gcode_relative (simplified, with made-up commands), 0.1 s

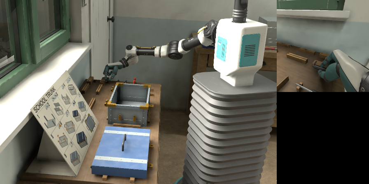R 526 -585 55, 43 46 -78, 90 -30 32, 4, tips 15 31 124, 16 57 127, 6 43 74, -10 40 66, -21 39 59. Base. Camera 897 1317 765, -27 -88 -38, -96 28 4

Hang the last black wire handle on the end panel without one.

G91 G1 X0.0 Y-0.1 Z-0.3 A0.0 B0.0 C0.0 S0.0
M100 (thumb) 0.1 5.0 -2.0
M100 (index) 0.7 -4.8 -2.4
